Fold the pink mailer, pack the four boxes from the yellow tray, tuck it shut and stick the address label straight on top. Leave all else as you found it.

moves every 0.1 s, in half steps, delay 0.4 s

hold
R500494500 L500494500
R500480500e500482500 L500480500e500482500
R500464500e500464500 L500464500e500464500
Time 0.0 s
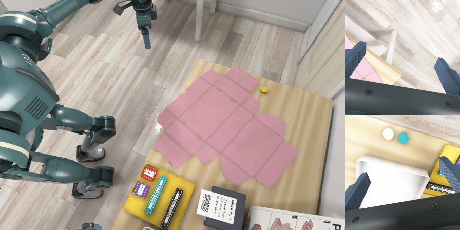C563 R443675240499600500492500600110e371611226 L471666424501600499492501600110e417644466

R500456500e500456500 L500456500e500456500
R500460500e500458500 L500458500e500458500
R500468500e500462500 L500468500e498464502
R500484500 L500484500
hold
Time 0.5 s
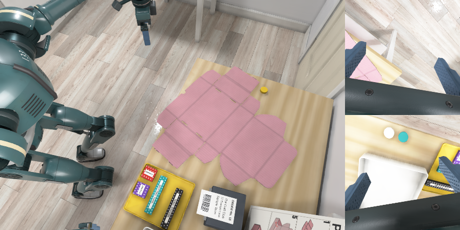C563 R443669240499600500492500600110e371607226 L471661424501600499492501600110e417640466

hold
hold
hold
hold
R500502500
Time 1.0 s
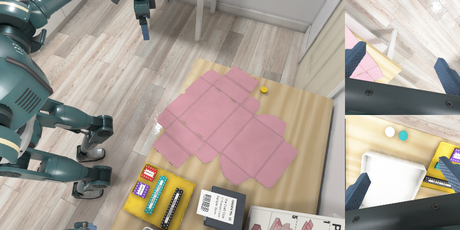C563 R443664240499600500492500600110e371600226 L471655424501600499492501600110e417633466

R500506502502502500500
R500512504506506500500e498520490
R500518506510510498500e496534484
R502526510514510498500e498548480
R506532518516510500500e504554480
R509538528518512502500e512562480
R513542538518512502500e518572480
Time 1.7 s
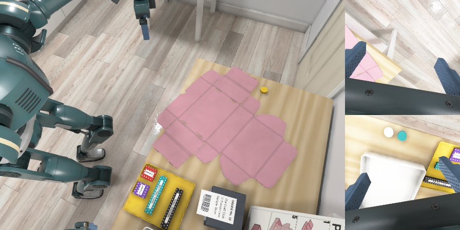C563 R443665240499600502494498600110e371602225 L471655425501600499492501600110e417632466

R519542548520510502500e528574485
R527540563520506504500e542574489
R532536573518504506500e554572493
R536530585514502506500
R538522593510498506500
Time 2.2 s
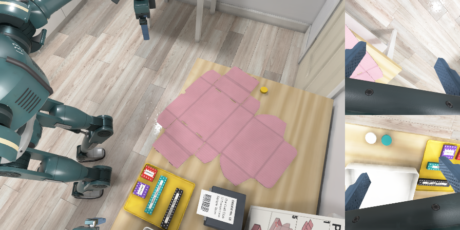C563 R445674246500599517505483598110e372617220 L471655424501600499492501600110e417632466

R538512599508494506500e584556518
R538502601502490504500e591522526
R536492599496488502500e595504534
R530486595492488500500e591500540
R526484589488490498500e583492542
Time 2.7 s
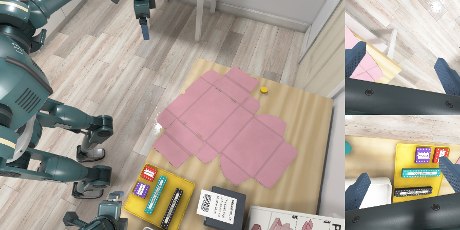C563 R454683267495595531509469595110e388637219 L471655424501600499492501600110e417632466

R522480580484490496500e581480548
R519476570482490494500e573466548
R517476558480492492500e563462547
R515476548480494492500e551464545
R511478538482496492500e541462541
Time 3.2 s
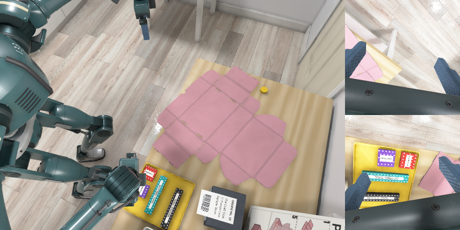C563 R463682293490596526500474597110e413640229 L471655424501600499492501600110e417632466

R509484528484498492500e529466533
R508486520488498492500e521474526
R504488514492498494500e514480518
R502494508496500498500e506486508
R500498504498500500500
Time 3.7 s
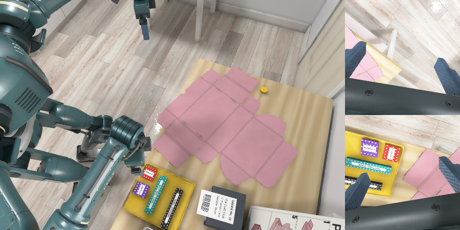C563 R467676308496600507493493599110e429630242 L471655424501600499492501600110e417632466

hold
hold
hold
R500500498500500500460e500500500 L488520486500500500460e492496506
R500500498500500500460e500502500 L475540469500500500460e486492514
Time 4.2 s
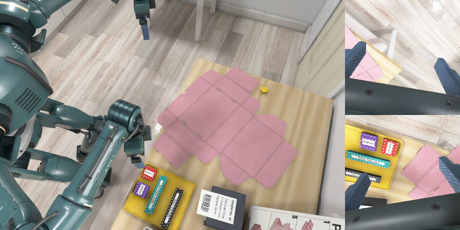C563 R468673311500600500492500600110e433625246 L471655424501600499492501600110e417632466

R500500500500500500460 L461558457500500500460e484488514
R500500500500500500460 L455566451500500502460e488494510
R500502500500500500460 L459562455500500502460e496508504
R500500500500500500460 L469548463500500502460e504514496
R500500500500500500460 L482526480500500500460
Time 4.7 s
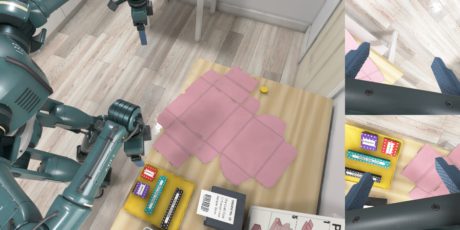C563 R468673311500600500492500600095e433625246 L468661420501600500492500600095e416632468

R500500500500500500460 L494508494500500500460
R502498500500500500460 L500500500500500500460
R500500500500500500460 L500500500500500500460
R500500500500500500464 L500500500500500500464
hold
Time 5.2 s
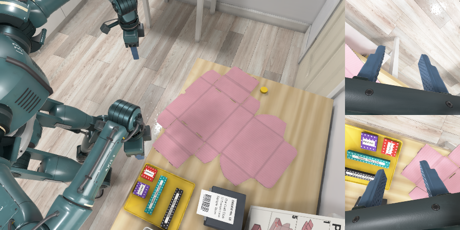C563 R468673311500600500492500600050e433626246 L460673411500600500492500600050e414633469

B501502498
B502504496
B503507493
B504510490
B505513488
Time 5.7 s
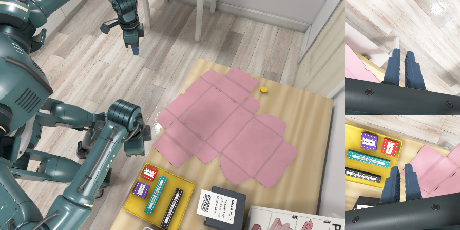C563 R468673311500600500492500600005e433626246 L460673411500600500492500600005e414633469

B506516485
B507518483
B508520480
B509523478
B511525476
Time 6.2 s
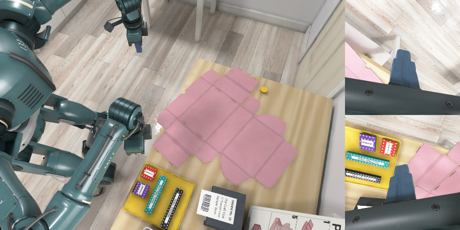C563 R469673313500600500495500600000e431626248 L463673413500600501495499600000e419633472

B512527474
B512529472
B513531470
L500500500 B514532469
B514534467
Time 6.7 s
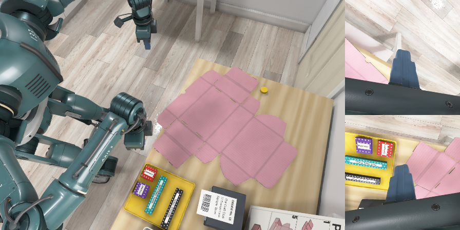C563 R469673316500600500503500600000e427626254 L472673416500600500503500600000e432633478

B515535465
B515536464
B516537464
B516539463
B517539463
